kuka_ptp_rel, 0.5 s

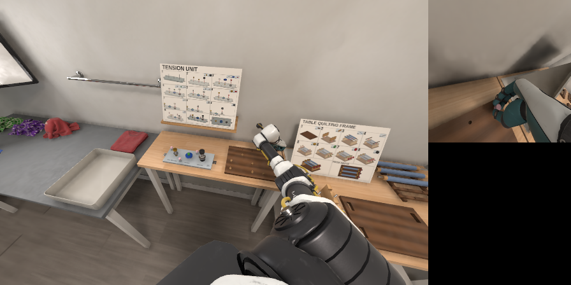R joints 19 48 53 8 -73 81, 349 -736 838, 0 0 -100, -17 -99 0, 5, tips 15 36 124, 24 56 125, 6 56 125, -10 40 62, -21 39 56. Torso joints 375. Base. Head -37 41. Camera 69 -57 1483, 59 -45 -67, -60 -80 1

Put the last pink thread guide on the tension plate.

PTP_REL {A1 -8.75, A2 4.71, A3 16.69, A4 6.14, A5 -9.41, A6 4.98}
GRIP(0.0)
SET_thumb({thumb_x -0.5, thumb_y -0.5, thumb_z 1.0})
SET_index({index_x -0.3, index_y -1.0, index_z -0.3})
SET_ring({ring_x 0.1, ring_y 0.9, ring_z -3.6})
SET_little({little_x -0.1, little_y 0.6, little_z -3.4})
